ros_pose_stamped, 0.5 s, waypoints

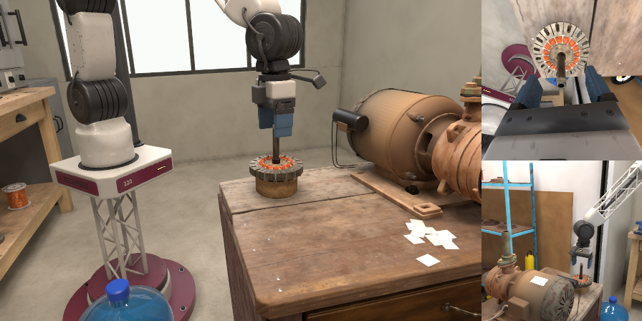R 739 -53 156, 0 0 -100, 78 -62 0, 75. Camera 1056 -683 330, -52 79 -34, 84 54 -4
pose: {position: {x: 0.7387, y: -0.0529, z: 0.1564}, orientation: {x: 0.901, y: 0.434, z: -0.002, w: 0.001}}
gripper: {position: 0.0750}

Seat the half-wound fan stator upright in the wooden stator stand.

pose: {position: {x: 0.7098, y: -0.0893, z: 0.2282}, orientation: {x: 0.901, y: 0.434, z: -0.004, w: 0.000}}
gripper: {position: 0.0940}
